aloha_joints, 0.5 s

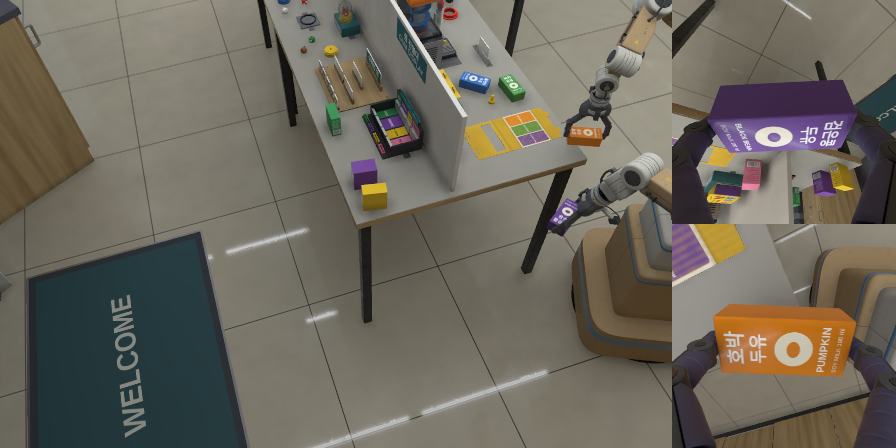R joints 112 7 -120 89 -63 19 -8, 419 -132 853, 0 0 -100, -100 1 0, 98, tips 0 -58 147, 0 57 147. L joints 99 41 -87 87 -75 -1 14, 525 262 921, 33 -21 -92, 54 84 0, 98, tips 0 57 147, 0 -58 147. Torso joints 435. Base. Camera 958 1354 2342, 12 -57 -81, -99 -14 -5
[1.725, 0.714, -1.522, 1.518, -1.307, -0.023, 0.243, 0.78, 0.000, 0.057, 0.147, 0.000, -0.058, 0.147, 1.950, 0.131, -2.094, 1.557, -1.096, 0.337, -0.142, 0.78, 0.000, -0.058, 0.147, 0.000, 0.057, 0.147, 0.435, 0.000, 0.000, 0.000]

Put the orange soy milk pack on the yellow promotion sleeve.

[1.726, 0.714, -1.522, 1.516, -1.308, -0.021, 0.243, 0.66, 0.000, 0.048, 0.148, 0.000, -0.043, 0.148, 1.950, 0.130, -2.094, 1.556, -1.097, 0.338, -0.143, 0.66, 0.000, -0.048, 0.147, 0.000, 0.043, 0.148, 0.435, -0.015, -0.021, 0.007]
